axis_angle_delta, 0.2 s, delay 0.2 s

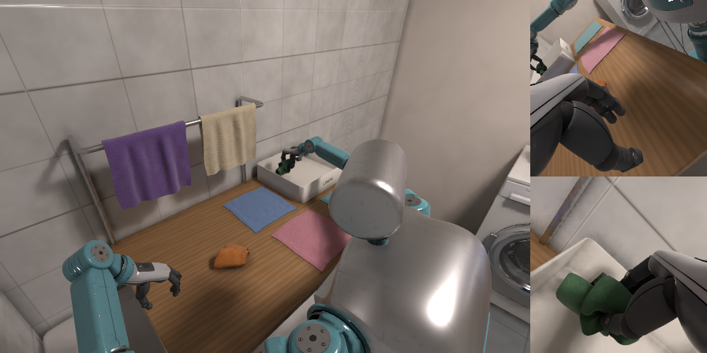R 747 -522 108, 27 -4 -96, 95 -12 27, 15, tips 15 29 124, 21 59 125, 4 60 126. L 517 318 142, 0 1 -100, 18 98 1, 50, tips 15 -14 124, 21 -79 126, 4 -79 125. Base. Camera 30 456 762, 57 -64 -51, -75 -66 -1

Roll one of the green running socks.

right position: -3.4 1.1 7.3; rotation: 0.07 0.23 0.97 5.7; gripper: 0.1; thumb: 0.1 0.7 -0.1; index: 0.0 -0.4 -0.1; middle: 0.0 -0.2 -0.1
left position: 0.0 0.0 0.0; gripper: 5.0; thumb: 0.0 0.0 0.0; index: 0.0 -0.1 -0.1; middle: 0.0 0.0 0.0
